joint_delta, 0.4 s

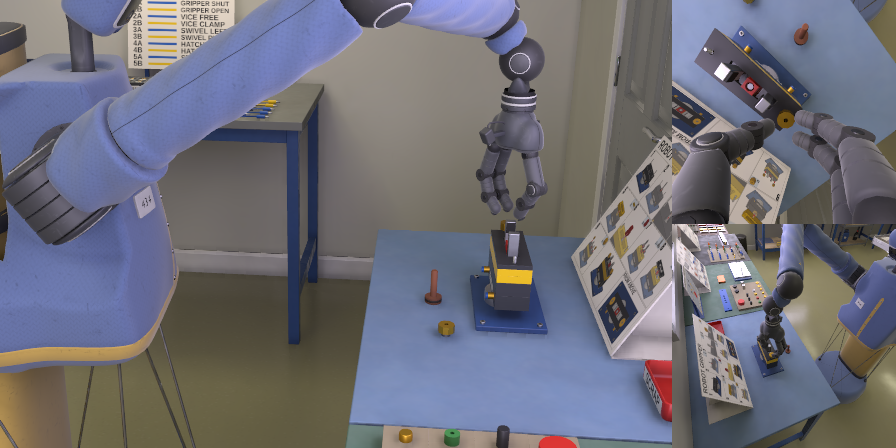R joints 127 12 -117 89 -72 36 40, 802 31 166, 1 0 -100, -56 83 0, 24, tips 0 -23 175, 15 23 177, -15 22 177. Torso joints 506. Base. Camera 500 -1492 680, -1 94 -34, 100 1 1

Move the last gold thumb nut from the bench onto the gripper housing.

R559536457566545530296506t500497501i500502500m500502501 B500500500
